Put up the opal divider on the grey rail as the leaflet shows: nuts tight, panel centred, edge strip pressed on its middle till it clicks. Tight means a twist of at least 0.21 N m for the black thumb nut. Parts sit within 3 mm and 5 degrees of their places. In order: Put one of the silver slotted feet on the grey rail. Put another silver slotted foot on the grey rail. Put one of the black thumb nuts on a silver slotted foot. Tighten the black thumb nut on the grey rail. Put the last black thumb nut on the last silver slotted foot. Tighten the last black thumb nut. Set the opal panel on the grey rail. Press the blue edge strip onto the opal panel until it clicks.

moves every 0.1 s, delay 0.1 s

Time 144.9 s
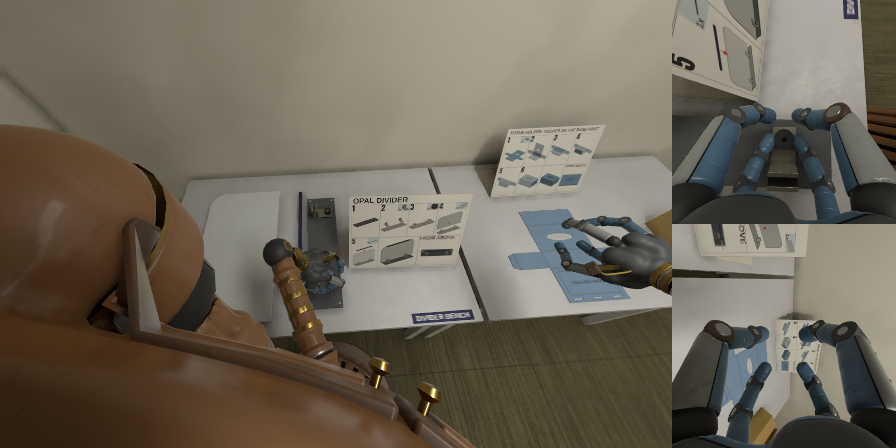C557 R654639333495557582568442545064t500458679i542500678m500542679r458500679e633628179 L495711333556583505565460435040t500529679i529500679m500470679r470500679e495652233 E526557

L499505500m487519490
L499505500
L499505500r517484491
L499505500m485517492r517483492
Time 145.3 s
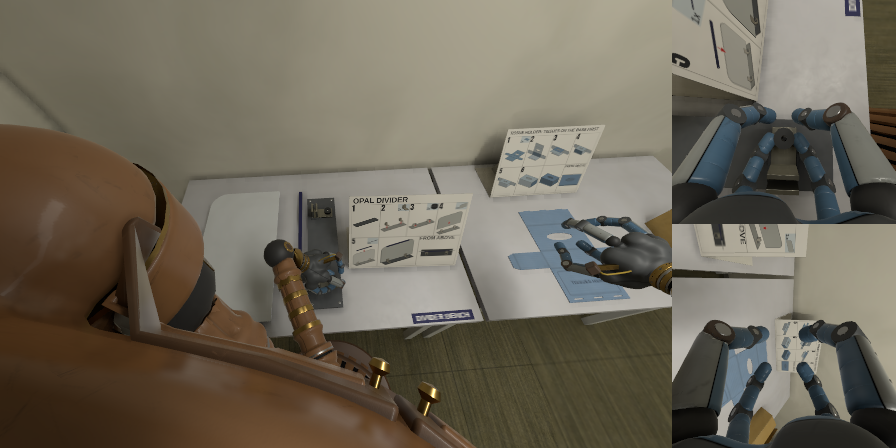C557 R654639333495557582568442545064t500458679i542500678m500542679r458500679e633628179 L495712333555583505565461435038t500529679i529500679m502472678r472502678e495653233 E526557

Lm484517492r516482492
Lm483516493r515481493
Lm482516493r514480493
Lm482515493r514479493
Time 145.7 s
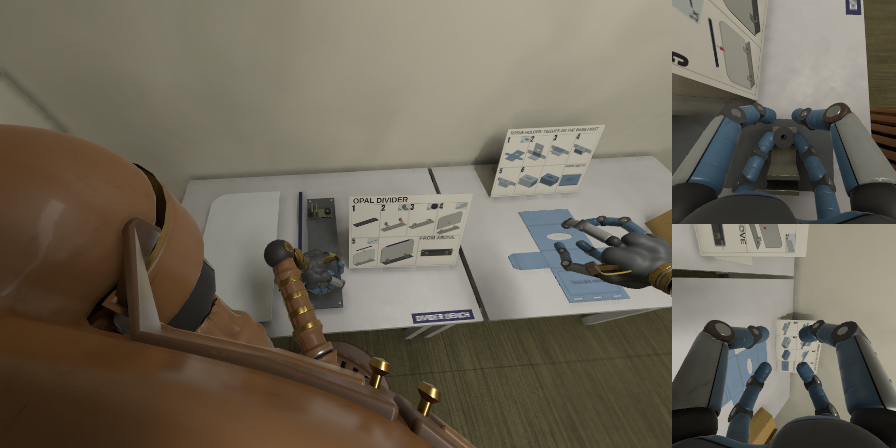C557 R654639334495557582568442545064t500458679i542500678m500542679r458500679e633628179 L495713333555583505565461435037t500529679i529500679m503473678r473503677e495653233 E526557

Lm481515493r513479493
L499500500500500500500r513478494
Lm480515493
Lm480515492r513478493
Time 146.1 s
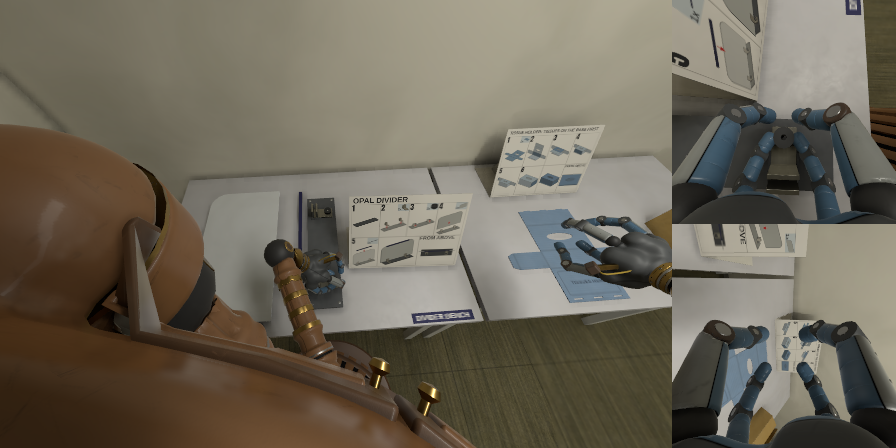C557 R654639334495557582568442545064t500458679i542500678m500542679r458500679e633628179 L495712333555583505566461435038t500529679i529500679m502472679r472502678e495653233 E526557

Lr514478492
Lt500501500i501500500m481514492r512477492
Lt500507500i507500500m481508492r506477493
Lt500512500i512500500m480501493r499477494
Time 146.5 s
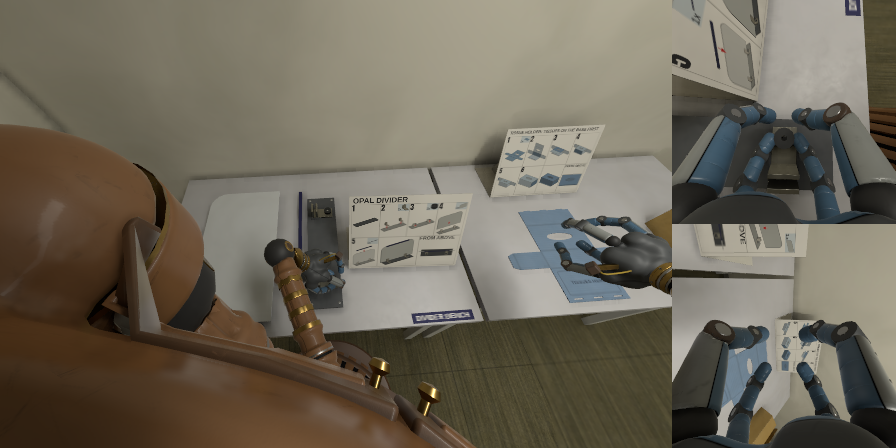C557 R654639334495557582568442545064t500458679i542500678m500542679r458500679e633628179 L495712333555583505566461435039t500529679i529500679m501471679r471502679e495653233 E526557

Lm481499494r498478494
Lm485501494r500482494
Lm486502496r501483495
Lm487502497
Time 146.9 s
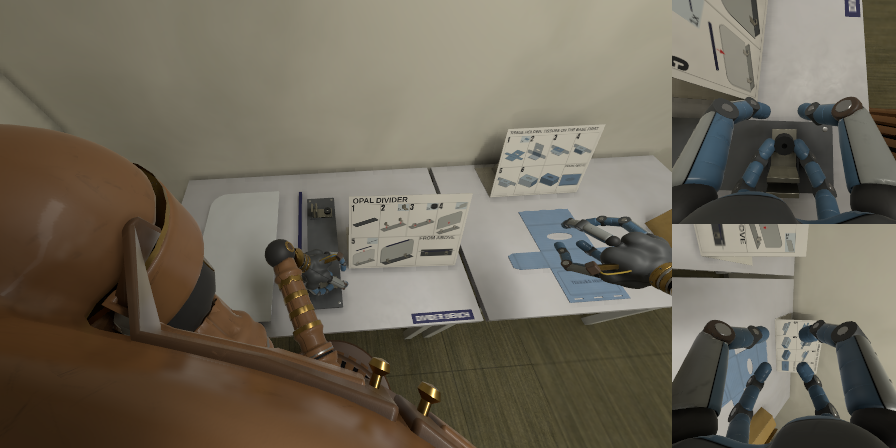C557 R654639333494557582568442545064t500458679i542500678m500542679r458500679e633628179 L496712333555583505565461435058t500541679i540500679m494464676r462493677e495653233 E526557

Lm487501498r502485497
Lm488501499r503488498
Lm489500500r503489499
Lr503491499
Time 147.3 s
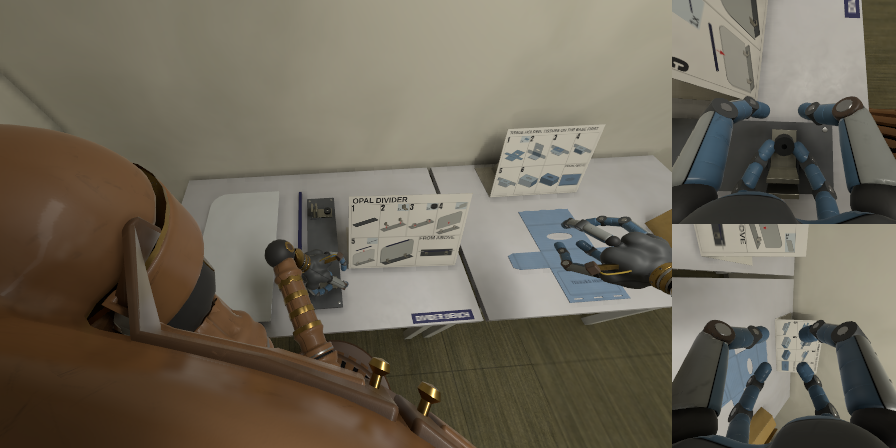C557 R654639333495557582568442545064t500458679i542500678m500542679r458500679e633628179 L496712333556583505565460435060t500541679i541500679m494462676r459490677e495653233 E526557

Lm490500500r503493499
Lm502500501r503501500
Lm506499502r502504501
Lm511498502r501506502
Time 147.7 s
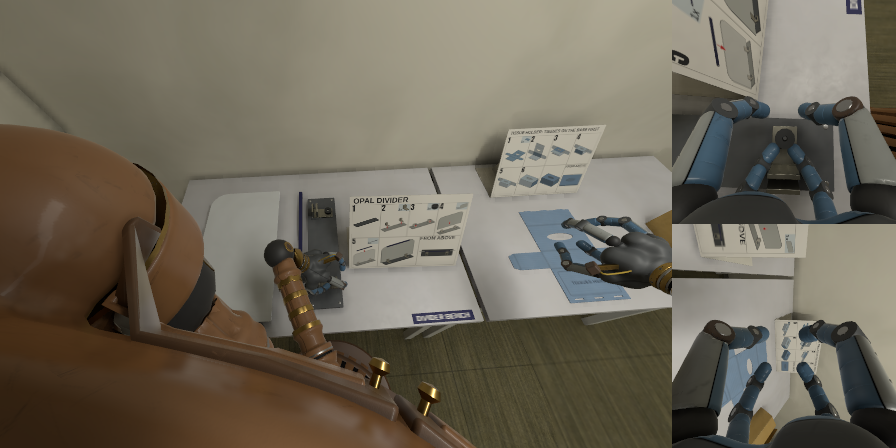C557 R654639333495557582568442545064t500458679i542500678m500542679r458500679e634628179 L495712333555583505565461435061t500541679i541500679m488461677r461483677e495653233 E526557

Lm511498501r501507501
Lm509499501r500508501
Lr500509501
Lt500501500i501500500m502499500r500508500
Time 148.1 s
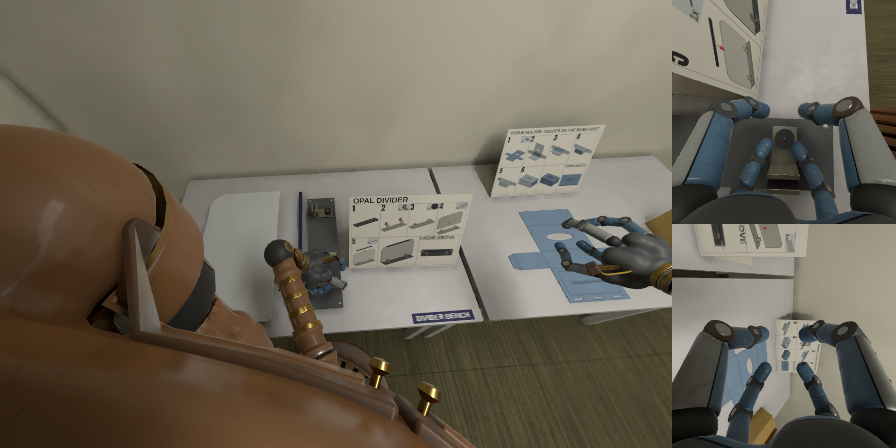C557 R654639333495557582568442545064t500458679i542500678m500542679r458500679e633628179 L495712333555583505565461435063t500541679i541500679m499459679r460490678e495653233 E526557

L499501499t500506500i507500500m501494500r494509500
L498502499500500499500t500508500i509500500m500491500r491506500
L498502499i507500500
Lm500496500
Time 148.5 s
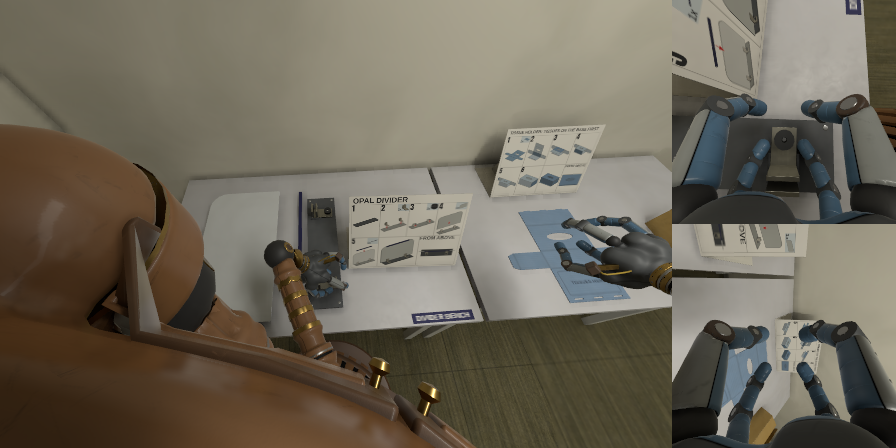C557 R654639333495557582568442545064t500458679i542500678m500542679r458500679e633628179 L495713333556583505565460435076t500548679i548500679m500453679r454500679e495653233 E526557

Lr498500500
hold
L498499499
L497498499
L497497499
L497496499
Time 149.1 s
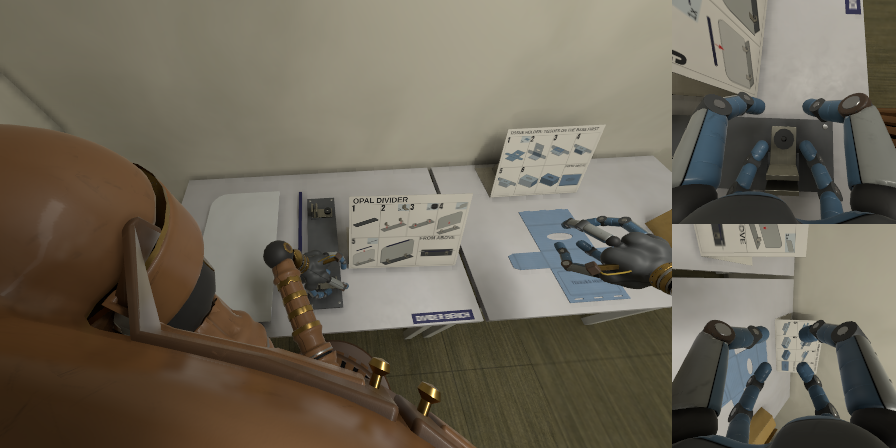C557 R654639333495557582568442545064t500458679i542500678m500542679r458500679e633628179 L494713332556583505565460435080t500549679i550500679m500450679r451500679e495653233 E526557

L497492500
L497487500
L496480503500498498500
L494473509501496496500
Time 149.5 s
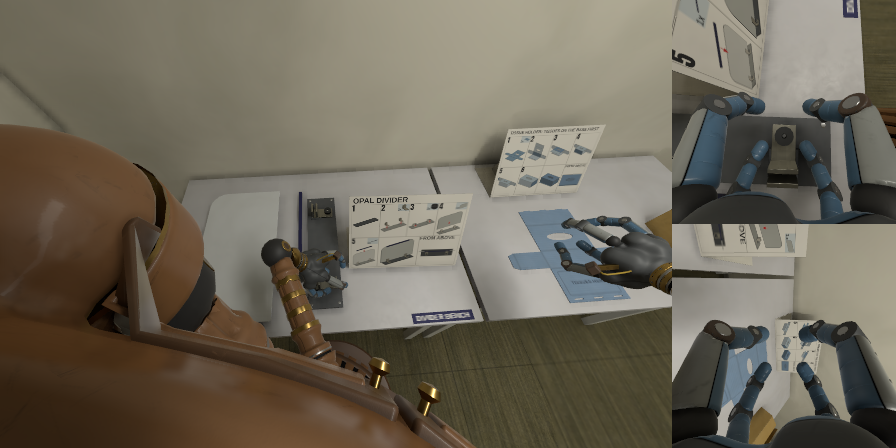C557 R654639333495557582568442545064t500458679i542500678m500542679r458500679e633628179 L494709332556583505565460435080t500549679i550500679m500450679r451500679e495653233 E526557

L491469515501495494500e505505518
L489468519501493492500
L489473517501493492500e498507518
L492482512501494494500e489508508
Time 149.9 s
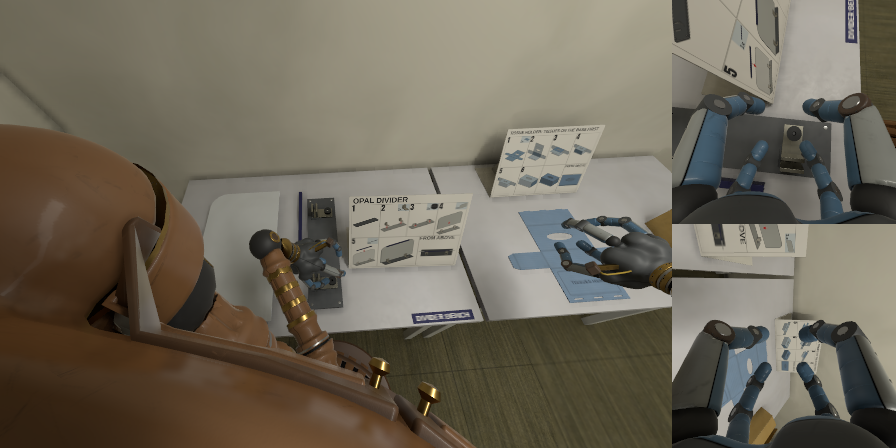C557 R654639333495557582568442545064t500458679i542500678m500542679r458500679e633628179 L491696339561578512567456440080t500549679i550500679m500450679r451500679e496655240 E526557

L495490507501497496500e490506502
Le496503501
hold
hold
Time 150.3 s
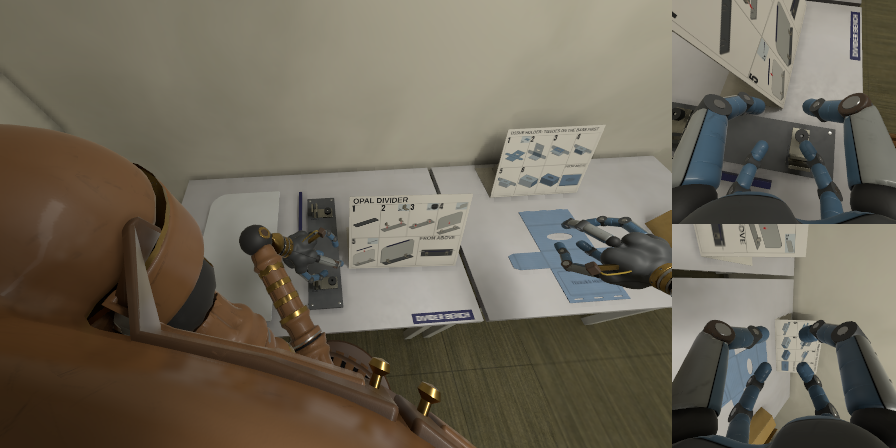C557 R654639333495557582568442545064t500458679i542500678m500542679r458500679e633628179 L490691342565574515567453443080t500549679i550500679m500450679r451500679e493657242 E526557

hold
hold
hold
B498501505
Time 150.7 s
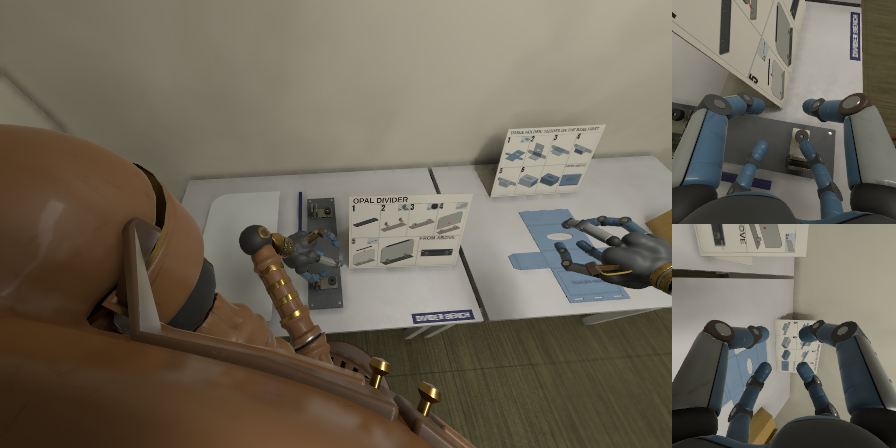C557 R654639333494557582568442545064t500458679i542500678m500542679r458500679e633628179 L489691342565574515567453443080t500549679i550500679m500450679r451500679e493657242 E526557

B495502516
B490504531
B486505544
B482506555
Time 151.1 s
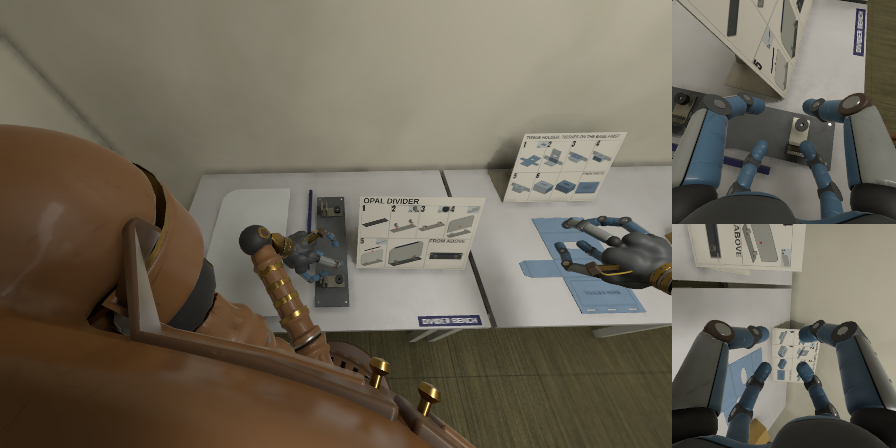C557 R654640333494557582568442545064t500458679i542500678m500542679r458500679e632628176 L489691342565575515568453443080t500549679i550500679m500450679r451500679e493657243 E526557

B480507564
B478508570
B477508572
B478508570
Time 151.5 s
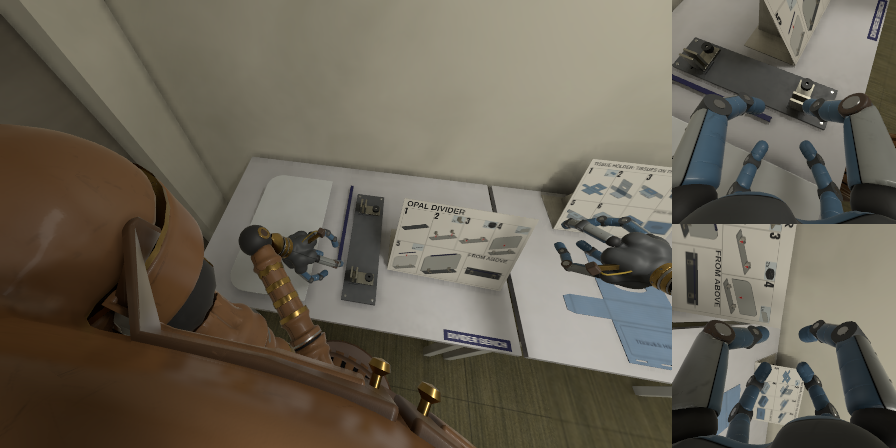C557 R654639333494557582568442545064t500458679i542500678m500542679r458500679e633628175 L489691342565574515567453443080t500549679i550500679m500450679r451500679e494657243 E526557

B479507566
B482506559
B485506548
B489505535
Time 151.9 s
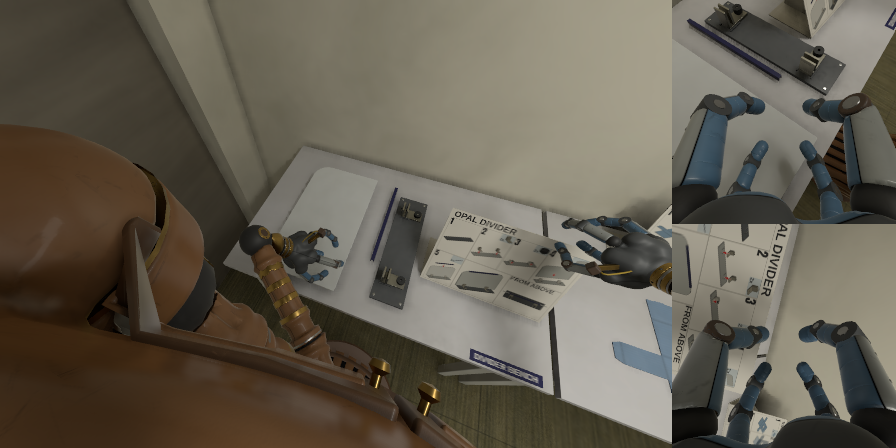C557 R655639333495557582568442545064t500458679i542500678m500542679r458500679e634628177 L490691342565574515567453443080t500549679i550500679m500450679r451500679e495657243 E526557

B493503522
hold
hold
hold
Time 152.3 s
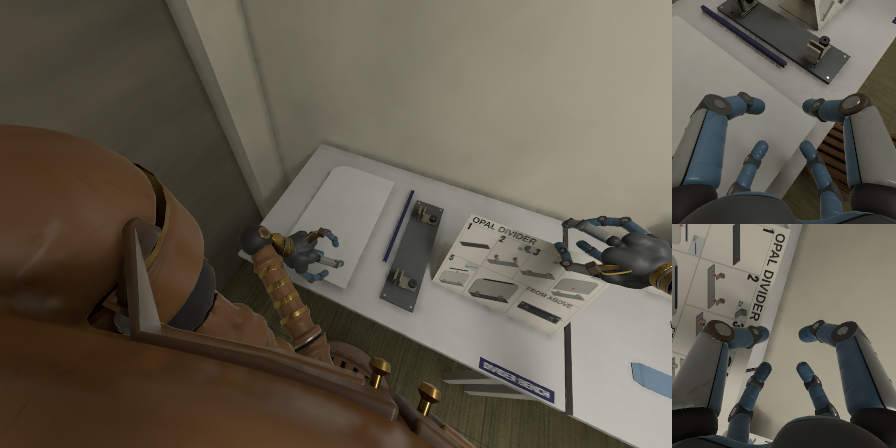C557 R655639333495557582568442545064t500458679i542500678m500542679r458500679e634628179 L490691342565574515567453443080t500549679i550500679m500450679r451500679e494657242 E526557

hold
hold
hold
E488499
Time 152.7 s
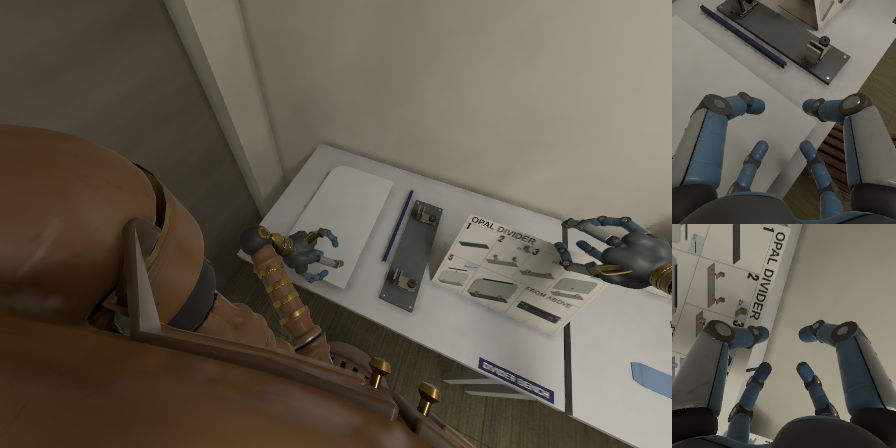C557 R654639333495557582568442545064t500458679i542500678m500542679r458500679e633628179 L489691342565574515567453443080t500549679i550500679m500450679r451500679e493657242 E526557

E462499
E429498
E402498
E390498
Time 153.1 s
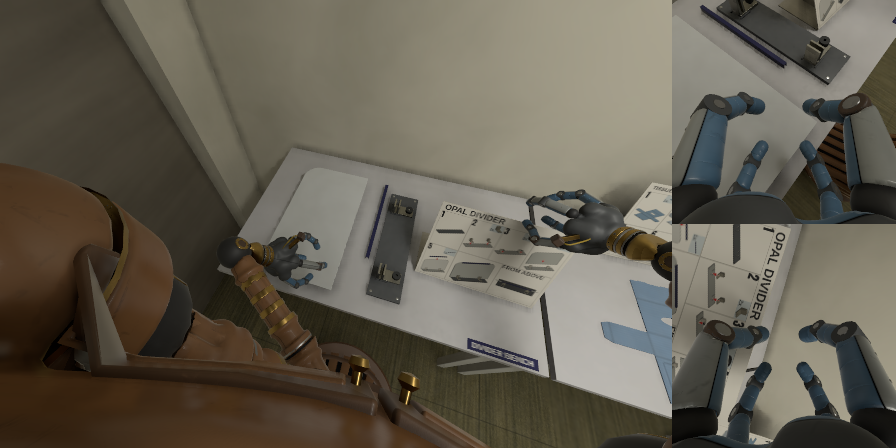C557 R625639369475557578555442560064t500458679i542500678m500542679r458500679e643628214 L464691338559574531579453461080t500549679i550500679m500450679r451500679e491657241 E512557

E397498
E423498
hold
hold
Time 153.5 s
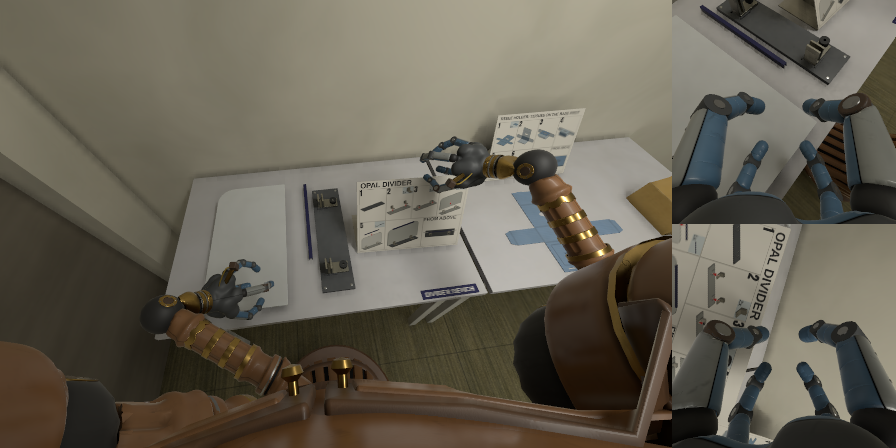C557 R571639406449557564530442576064t500458679i542500678m500542679r458500679e641628267 L430691320545574550588453491080t500549679i550500679m500450679r451500679e490657240 E491557

hold
hold
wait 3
Lt500503501i504500501m500498501r496500501
Lt500516504i525500505m500485504r475500505
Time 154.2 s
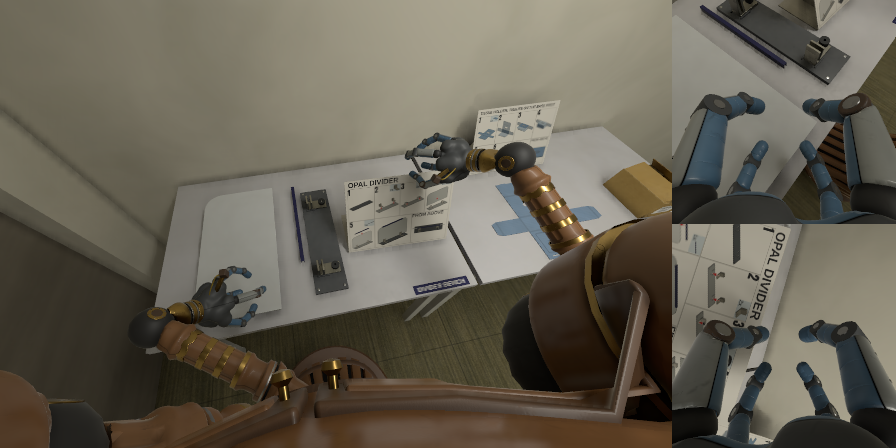C556 R564640409447557562527442577064t500458679i542500678m500542679r458500679e640628272 L427691317543574551588453495080t500549679i550500679m500450679r451500679e490657239 E489556

Lt500536505i551500502m500464504r448500503
Lt500549500i577500485m500454500r423500485
Lt500538496i567500476m500456495r433500476
Lt500523495i536500483m500473495r465500483
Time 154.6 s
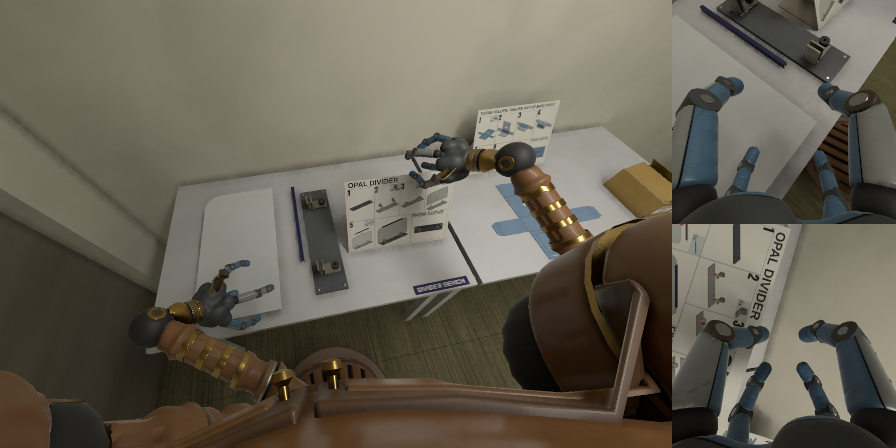C556 R564640409447557562527442577064t500458679i542500678m500542679r458500679e640628272 L427691317543574551588453495150t500586684i602500681m500417684r398500682e490657239 E489556

Lt500512497i516500489r484500489
Li509500493r491500493
Lt500502499r492500494
Lt500498500
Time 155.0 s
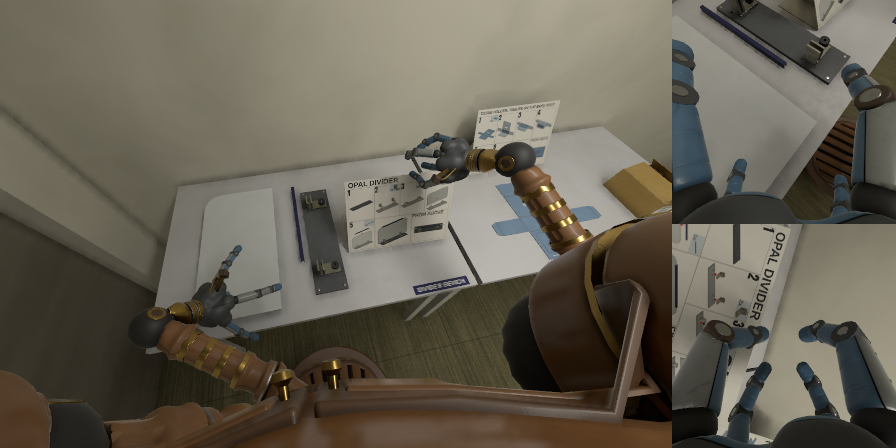C556 R564640409447557562527442577064t500458679i542500678m500542679r458500679e640628272 L427691317543574551588453495196t500611679i642500661m500391679r359500661e490657239 E489556

Lt500492500m500505500
Lt500488500i501500499m500511500e498502494
Lt500488500m500512500
Lt500491500m500511500
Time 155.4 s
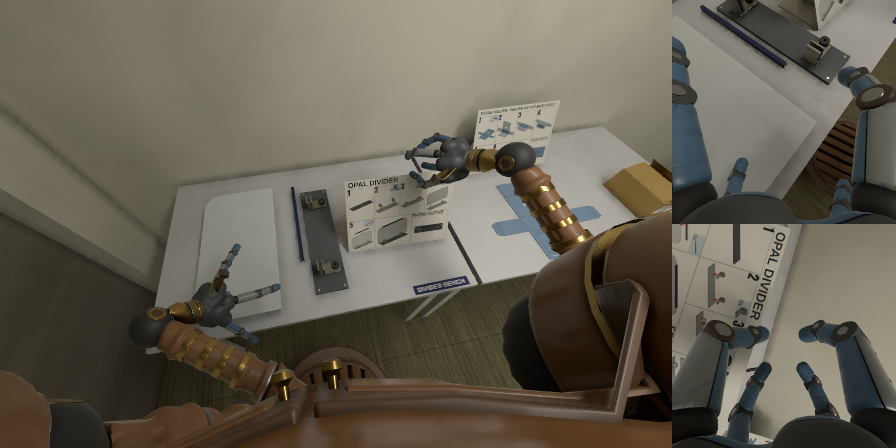C556 R564640409447557562527442577064t500458679i542500678m500542679r458500679e640628272 L427691317543574551588453495182t500601679i646500658m500399679r354500658e489658238 E489556

Lt500494500m500511500
Lt500495500m500511500
Lt500495500m500511500
Lt500493500m500511500
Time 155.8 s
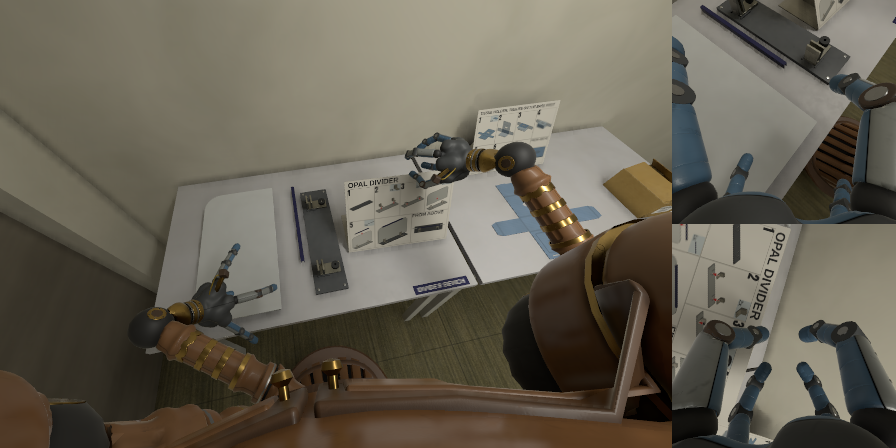C556 R564639409447557562527442577064t500458679i542500678m500542679r458500679e640628273 L427691317543574551588453495159t500592679i646500657m500413679r354500658e489658238 E489556

Lt500492500m500511500
Lt500492500m500511500
Lt500492500m500512500
Lt500492500m500512500
